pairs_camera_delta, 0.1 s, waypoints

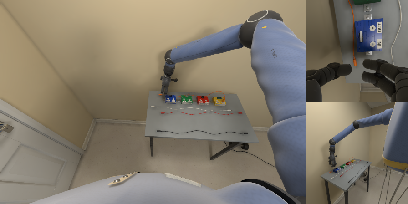R 102 -111 1080, -6 51 86, -20 84 -51, 21, tips 0 -22 159, 15 21 160, -15 21 160. Base. Camera 900, 0 -60 -80

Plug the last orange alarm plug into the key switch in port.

position x=-21 y=+18 z=+59 rotation rx=+0.6 ry=-7.4 rz=-5.8 grip=+1 thumb thumb_x=+0 thumb_y=-1 thumb_z=+0 index index_x=+0 index_y=+0 index_z=+0 middle middle_x=+0 middle_y=+0 middle_z=+0 | base forward=+0 left=+0 turn_left=+0.0
